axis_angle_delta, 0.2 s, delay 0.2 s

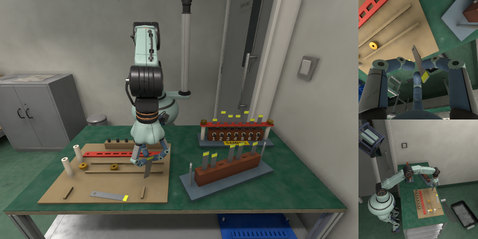R 638 60 137, -2 -7 -100, 87 50 -5, 19, tips 0 -16 131, 16 7 132, -17 8 132. Base. Camera 1038 148 493, -88 2 -47, 2 100 0

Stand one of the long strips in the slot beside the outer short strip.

position: 3.2 9.3 2.1; rotation: 0.17 -0.97 0.16 14.5; gripper: 0.4; thumb: 0.0 -0.1 0.0; index: -0.6 -0.1 -0.3; middle: 0.6 -0.1 -0.3
base: 0.0 0.0 0.0
